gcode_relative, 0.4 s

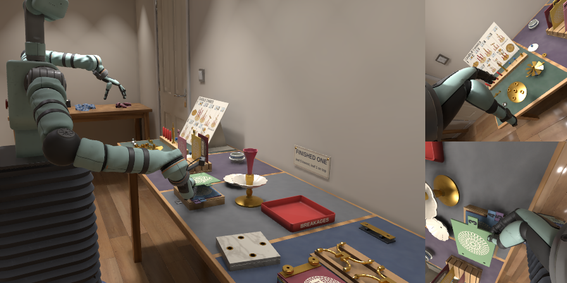R 433 -424 883, 63 76 -16, -5 -17 -98, 0, tips 14 34 103, 18 43 105, 7 44 104. L 378 413 1105, 0 0 -100, -100 0 0, 81, tips 13 10 103, 18 -89 104, 3 -90 105. Base. Camera -22 -1409 1289, 46 86 -23, 88 -47 0

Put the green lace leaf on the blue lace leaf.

T1 G91 G1 X-0.4 Y3.5 Z-1.3
